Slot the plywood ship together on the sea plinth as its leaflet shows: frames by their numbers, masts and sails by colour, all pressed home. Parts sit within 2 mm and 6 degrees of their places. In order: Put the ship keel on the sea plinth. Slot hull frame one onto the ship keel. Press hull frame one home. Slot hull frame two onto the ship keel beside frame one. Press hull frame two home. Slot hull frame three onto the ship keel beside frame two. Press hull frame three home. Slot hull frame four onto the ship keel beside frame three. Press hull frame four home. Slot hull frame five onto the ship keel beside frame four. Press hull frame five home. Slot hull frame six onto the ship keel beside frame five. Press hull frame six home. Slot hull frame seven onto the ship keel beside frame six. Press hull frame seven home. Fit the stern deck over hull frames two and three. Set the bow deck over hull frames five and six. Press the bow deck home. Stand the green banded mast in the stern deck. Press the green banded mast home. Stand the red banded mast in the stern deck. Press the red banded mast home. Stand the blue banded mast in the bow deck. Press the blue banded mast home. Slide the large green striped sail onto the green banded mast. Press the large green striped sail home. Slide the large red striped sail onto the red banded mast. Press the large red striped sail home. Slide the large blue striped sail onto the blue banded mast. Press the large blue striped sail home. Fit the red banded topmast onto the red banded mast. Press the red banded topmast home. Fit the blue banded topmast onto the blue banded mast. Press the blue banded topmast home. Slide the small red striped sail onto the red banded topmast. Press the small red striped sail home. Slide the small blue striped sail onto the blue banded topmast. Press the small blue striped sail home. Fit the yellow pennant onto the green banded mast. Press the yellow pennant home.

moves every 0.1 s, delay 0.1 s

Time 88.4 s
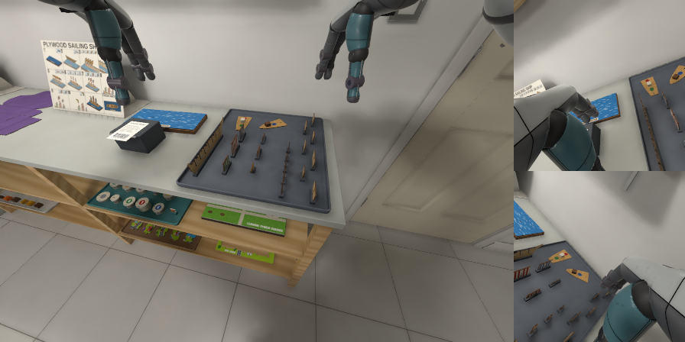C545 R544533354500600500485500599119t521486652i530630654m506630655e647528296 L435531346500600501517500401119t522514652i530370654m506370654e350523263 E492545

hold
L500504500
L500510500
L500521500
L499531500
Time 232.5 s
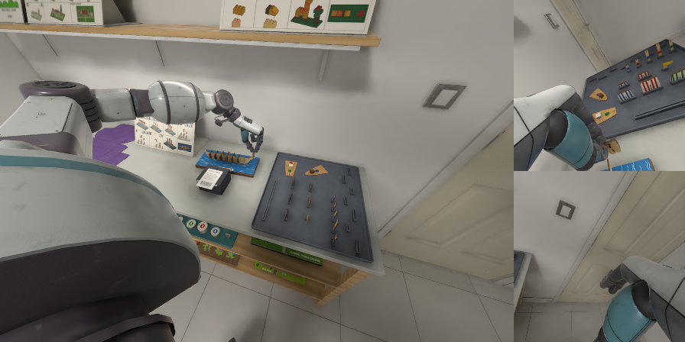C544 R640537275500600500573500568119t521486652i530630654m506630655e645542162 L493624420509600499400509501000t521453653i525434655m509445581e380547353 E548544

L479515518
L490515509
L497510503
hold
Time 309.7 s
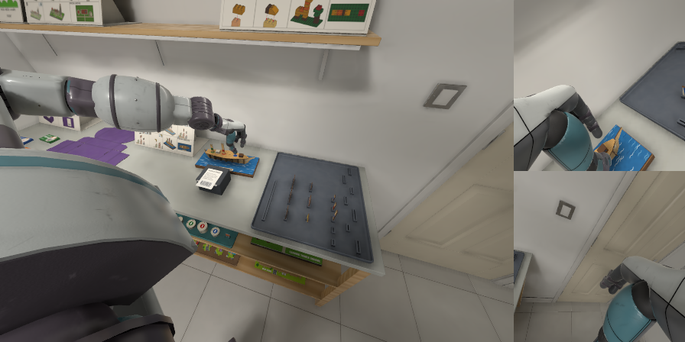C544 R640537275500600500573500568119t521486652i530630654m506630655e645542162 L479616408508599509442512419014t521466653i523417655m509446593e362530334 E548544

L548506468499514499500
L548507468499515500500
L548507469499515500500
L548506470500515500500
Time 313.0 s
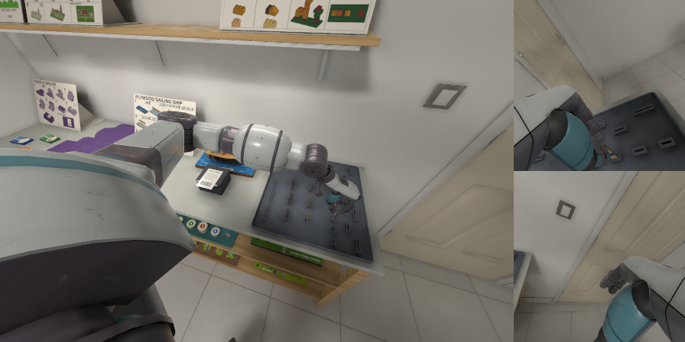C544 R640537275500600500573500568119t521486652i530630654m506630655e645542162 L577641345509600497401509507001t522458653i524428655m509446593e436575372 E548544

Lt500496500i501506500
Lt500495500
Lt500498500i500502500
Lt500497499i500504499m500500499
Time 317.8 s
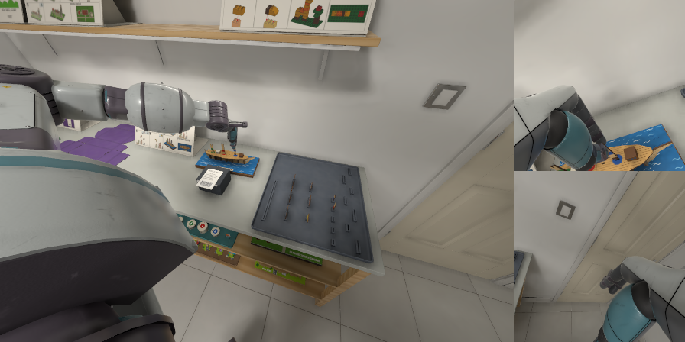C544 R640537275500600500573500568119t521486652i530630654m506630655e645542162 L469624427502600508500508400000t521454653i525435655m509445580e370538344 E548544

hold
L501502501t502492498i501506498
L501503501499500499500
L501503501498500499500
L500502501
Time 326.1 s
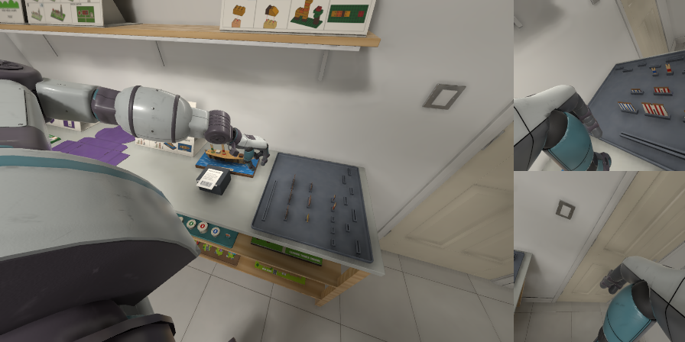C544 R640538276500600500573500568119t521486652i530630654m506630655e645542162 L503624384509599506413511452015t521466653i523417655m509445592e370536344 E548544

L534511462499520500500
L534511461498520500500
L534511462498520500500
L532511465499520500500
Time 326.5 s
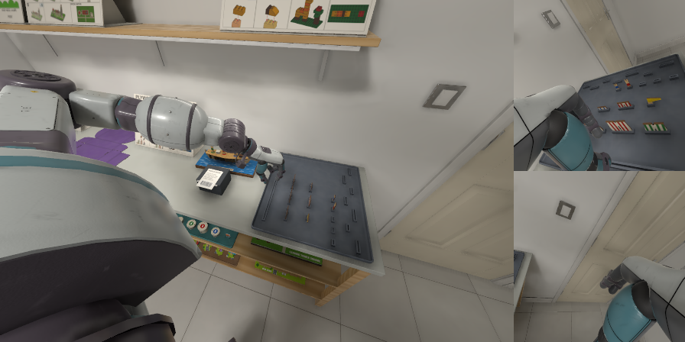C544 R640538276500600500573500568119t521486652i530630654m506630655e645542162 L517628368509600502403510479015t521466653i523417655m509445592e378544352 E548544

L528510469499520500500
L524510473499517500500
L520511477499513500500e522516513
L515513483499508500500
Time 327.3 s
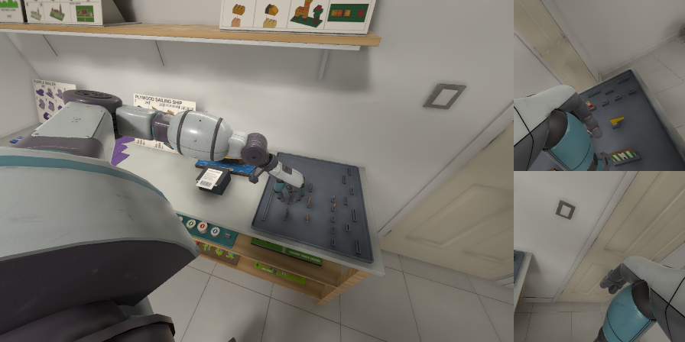C544 R640537275500600500573500568119t521486652i530630654m506630655e645542162 L531636353509600498401509506015t521466653i523417655m509445592e391555359 E548544

hold
L500509498t500498500i500501500
L500517497t500495500i501505500
L500521496
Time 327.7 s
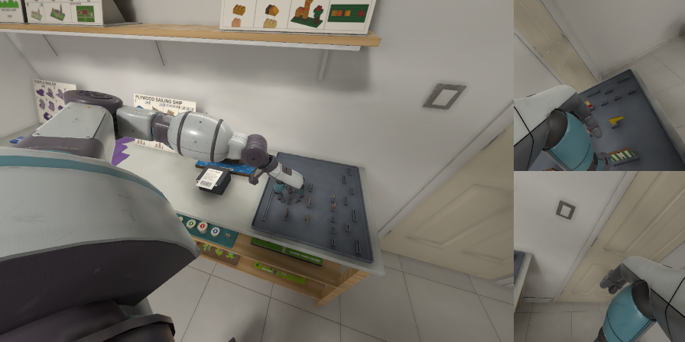C544 R640537275500600500573500568119t521486652i530630654m506630655e645542162 L531639353509600498401509506012t522464653i523419655m509445592e391557360 E548544

L500519497t500496500i501505500
L500517498t500496500i500504500
L500514500t500496500i500504500
L500509500t500496500i500505500
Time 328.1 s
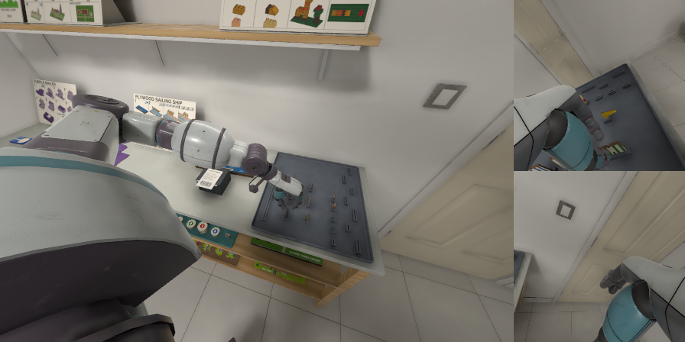C544 R640537275500600500573500568119t521486652i530630654m506630655e645542162 L531646352509600497401509506004t522459653i524425655m509445592e393559360 E548544

Lt500496500i501505500
Lt500496500i501505500
Lt500496500i501505500
Lt499496500i500505500
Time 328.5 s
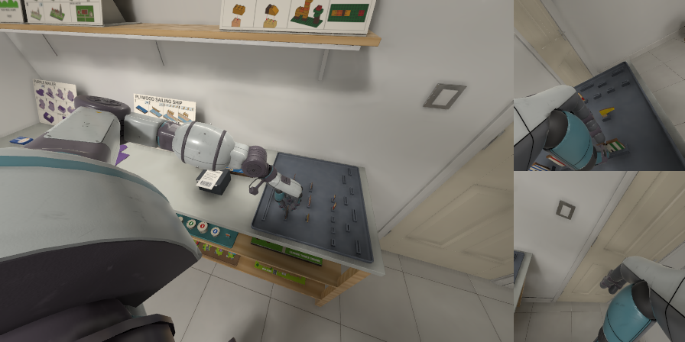C544 R640537275500600500573500568119t521486652i530630654m506630655e645542162 L531647352509600498401509506000t522454653i525431655m509445592e393560360 E548544

Lt499496500i500504500
Lt500499499i500502499
Lt501496498i501505498m500501498
Lt501495498i501506498m500501496
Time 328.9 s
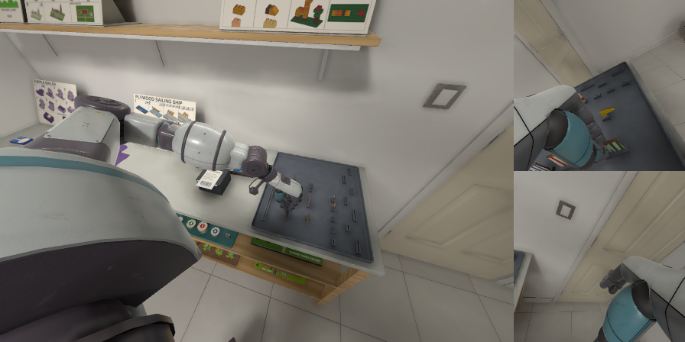C544 R640537275500600500573500568119t521486652i530630654m506630655e645542162 L531647352509600498401509506000t521453653i525433655m509445592e393560360 E548544

Lt501494498
Lm500500496
L500496500m500500496
L500491500m500500496
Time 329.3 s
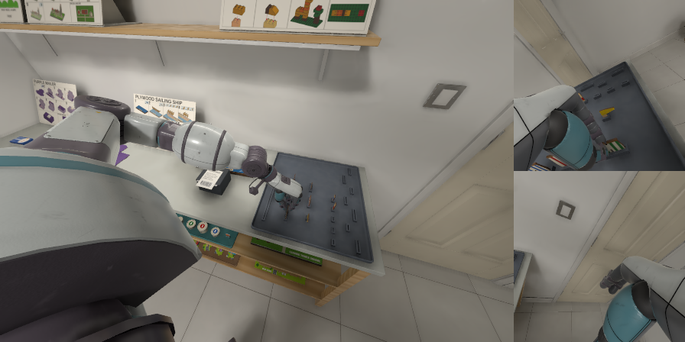C544 R640537275500600500573500568119t521486652i530630654m506630655e645542162 L531647352509600498401509506000t522452653i525433655m509446587e393560360 E548544

L500486500m500500496
L499483501
L495477504m500499497
L491470509
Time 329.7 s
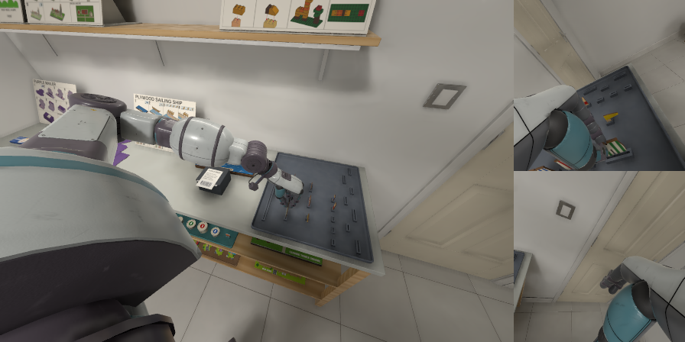C544 R640537275500600500573500568119t521486652i530630654m506630655e645542162 L530640352509600498401509506000t522452653i525433655m509446582e390557359 E548544

L482466518500499501500
L473468527
L466475533
L463482537500499500500
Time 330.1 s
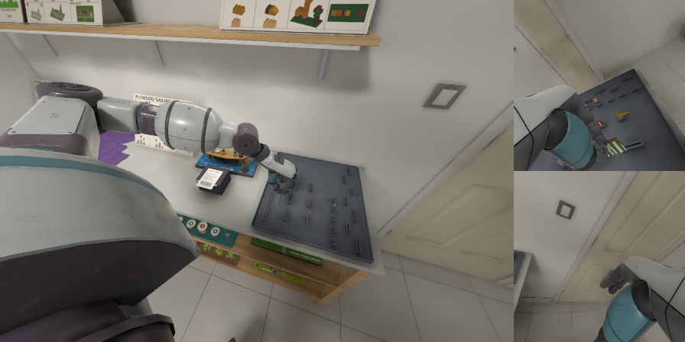C544 R640537275500600500573500568119t521486652i530630654m506630655e645542162 L520627362508600498400508505000t522452653i525433655m509445581e381547354 E548544

L461488538
L460491539
L460492539499499501500
L460492539
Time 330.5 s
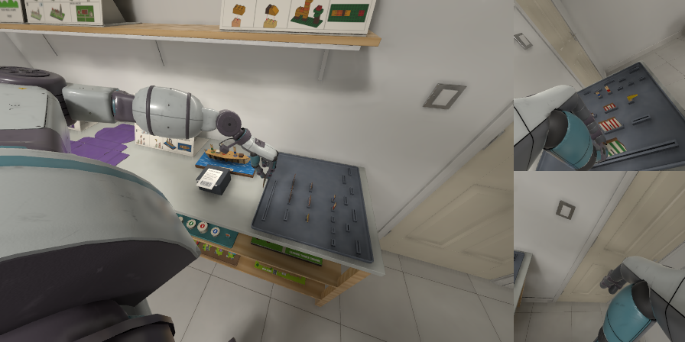C544 R640537275500600500573500568119t521486652i530630654m506630655e645542162 L503622377508600498400508504000t522452653i525433655m509445581e372538346 E548544

L460492539500499501500e486490486
L460492539
L461492539500499500500
L460492539500499501500
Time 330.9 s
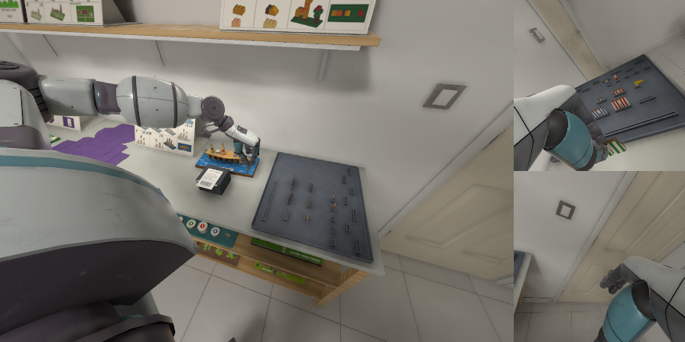C544 R640537275500600500573500568119t521486652i530630654m506630655e645542162 L486619393508600498400508503000t522452653i525433655m509445581e367534340 E548544

L460492539500499501500
L460491538500499501500
L460492538500499501500
L461492538
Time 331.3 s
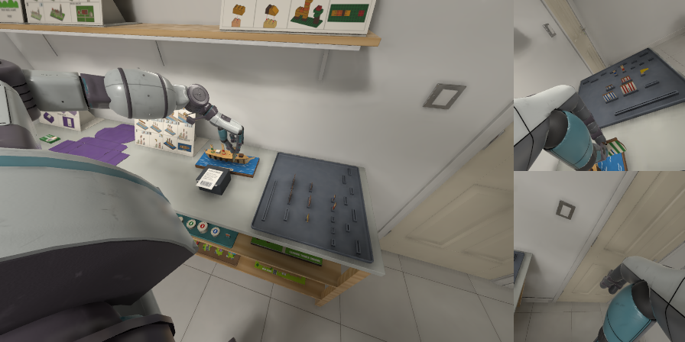C544 R640537275500600500573500568119t521486652i530630654m506630655e645542162 L470615409508600498400508502000t522452653i525433655m509445581e364532338 E548544

L461492539500499501500
L461492539
L460493539501499501500e502507503
L461495538501499501500
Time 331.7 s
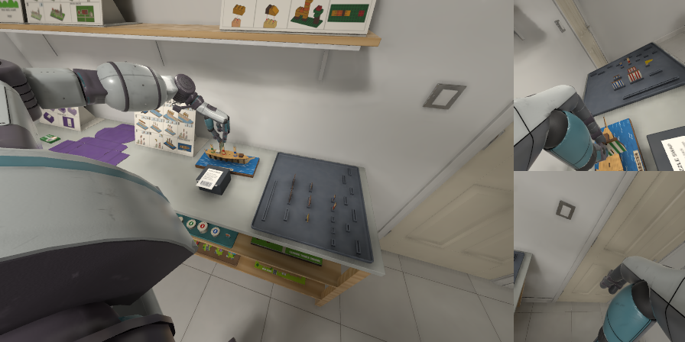C544 R640537275500600500573500568119t521486652i530630654m506630655e645542162 L453612424508600498400508501000t522452653i525433655m509445581e365533339 E548544

L464500535
L469506529500499501500
L481511520
L491513510
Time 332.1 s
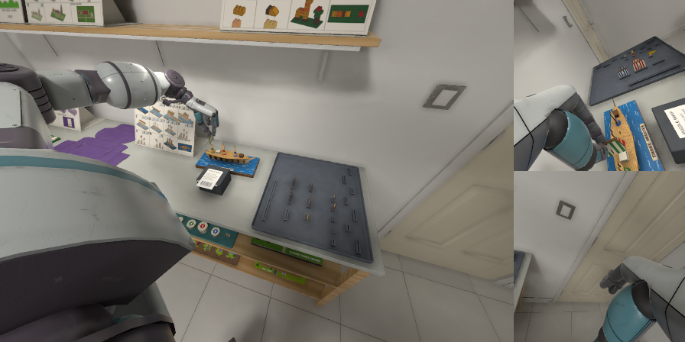C544 R640538276500600500573500568119t521486652i530630654m506630655e645542162 L440613436508600498400508500000t522452653i525433655m509445581e368536342 E548544

L497510503
hold
hold
hold
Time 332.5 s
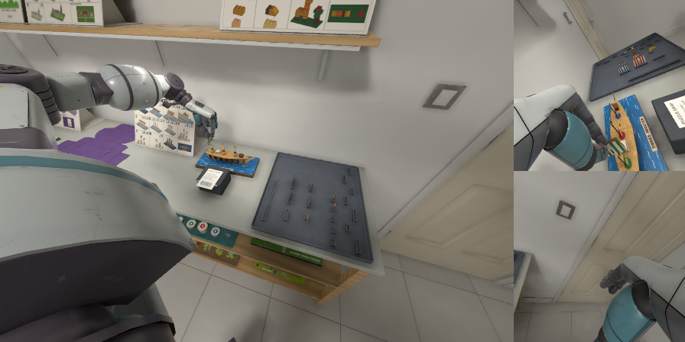C544 R640538276500600500573500568119t521486652i530630654m506630655e645542162 L439616437507600498400507500000t522452653i525433655m509445581e369537343 E548544

L500502500500501499500
L500503500499502498500
L499504500499502497500
L499504500498502497500
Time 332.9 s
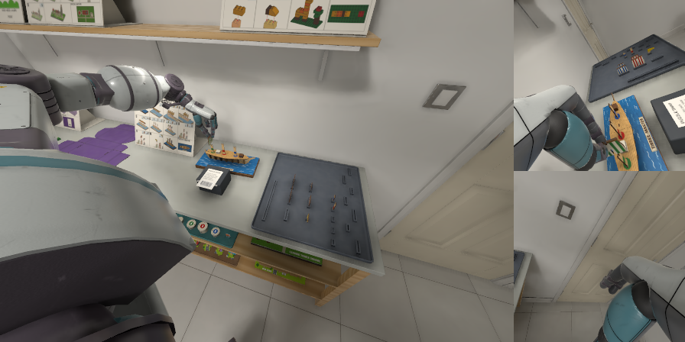C544 R640538276500600500573500568119t521486652i530630654m506630655e645542162 L439617437510599497401510502000t522452653i525433655m509445581e369537343 E548544

L498504499499502498500
L499503499499501498500
L500503500
L501503501
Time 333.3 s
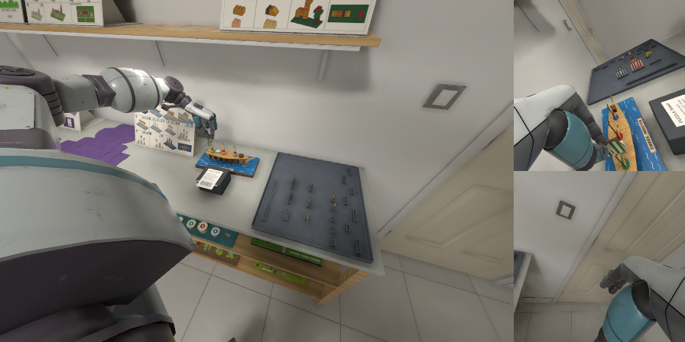C544 R640538276500600500573500568119t521486652i530630654m506630655e645542162 L439618437513599496401513503000t522452653i525433655m509445581e370538344 E548544

L501503501t501496499
L501502500
L500503500
L500503500
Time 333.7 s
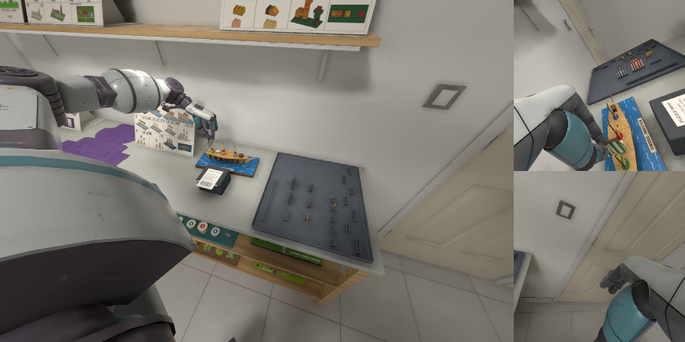C544 R640538276500600500573500568119t521486652i530630654m506630655e645542162 L439619437513599496401513503000t522453653i525434655m509445581e370539345 E548544

L500502500
L500501500
hold
hold
L500502500500501501500
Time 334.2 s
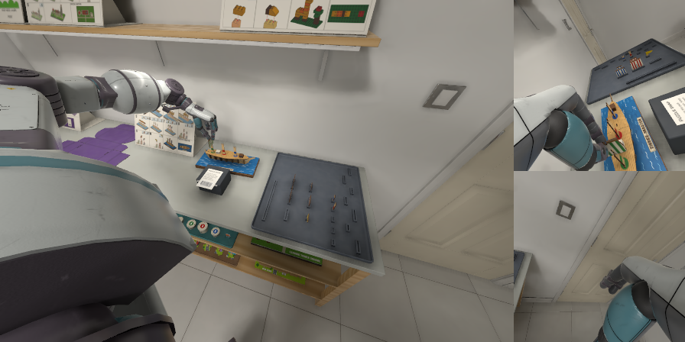C544 R640538276500600500573500568119t521486652i530630654m506630655e645542162 L439620437513599496401513503000t522453653i525434655m509445581e371539345 E548544

L501504500
L501507500
L500508500
L500507500
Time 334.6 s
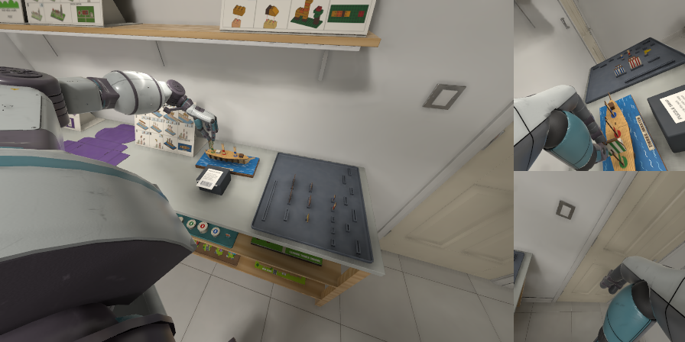C544 R640538276500600500573500568119t521486652i530630654m506630655e645542162 L439622437512599496401512504000t522453653i525434655m509445581e371539345 E548544

L500506500
L500506500
L500507500
hold
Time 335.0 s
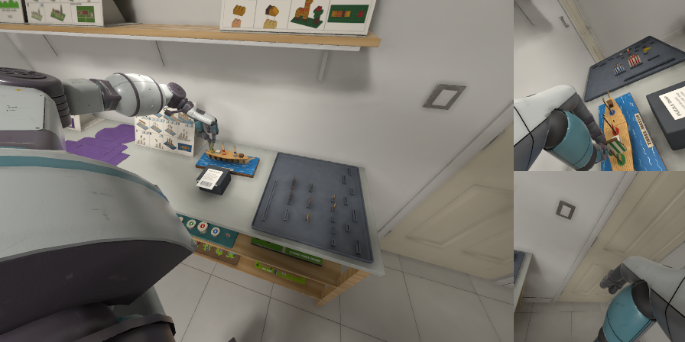C544 R640538276500600500573500568119t521486652i530630654m506630655e645542162 L440625437512599496401512504000t522453653i525434655m509445581e372540346 E548544

L500502499
hold
hold
Lt501496499i501504498
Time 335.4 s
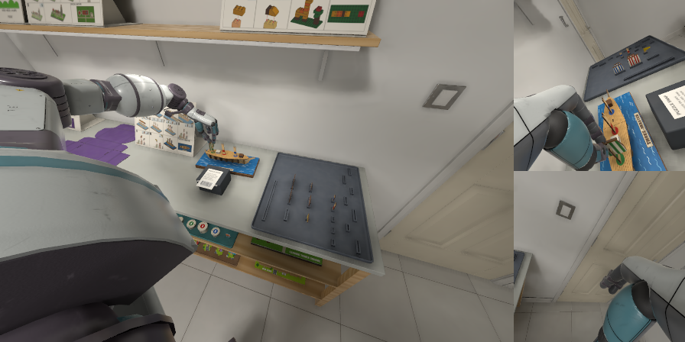C544 R640538276500600500573500568119t521486652i530630654m506630655e645542162 L439625437512599496401512504000t522453653i525434655m509445581e372540346 E548544

Lt500499500i500501500
Lt500501500i500499500
L500500500
Lt500501500i500499500
Lt500501500
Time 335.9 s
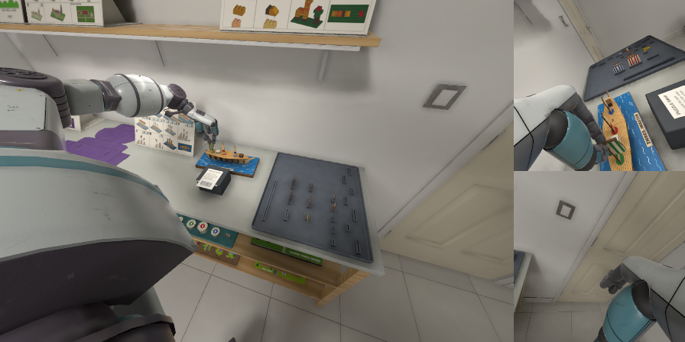C544 R640538276500600500573500568119t521486652i530630654m506630655e645542162 L439625437512599496401512504000t521454653i525432655m509445581e372540346 E548544

Lt500503500i499497500
Lt500507500i499492500m500501503
Lt500508500i499490500m500500507
Lm500500503
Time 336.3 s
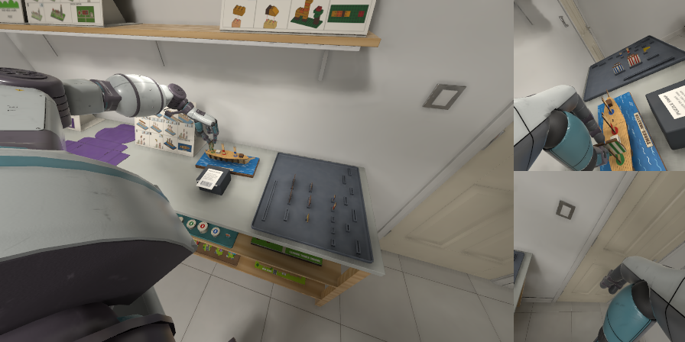C544 R640538276500600500573500568119t521486652i530630654m506630655e645542162 L439625437512599496401512504005t521460653i524425655m509446585e372540346 E548544

Lt500502500m500502505
Lm500501505
Lm500501504
Lm500499503
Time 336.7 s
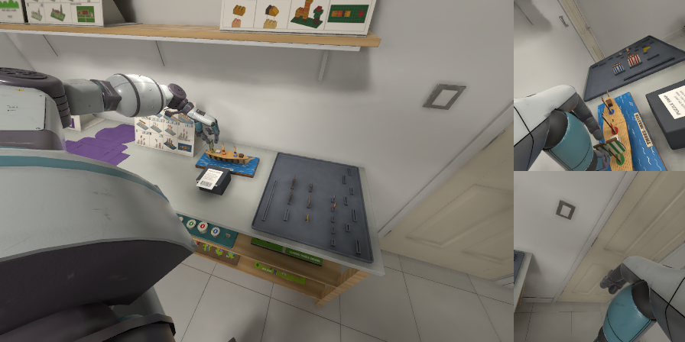C544 R640538276500600500573500568119t521486652i530630654m506630655e645542162 L439625437512599496401512504008t521463653i524421655m509447591e372540346 E548544

L500498500
L500492500m499499502
L500486500500501500500
L498485500501504500500
L495489500501507500500
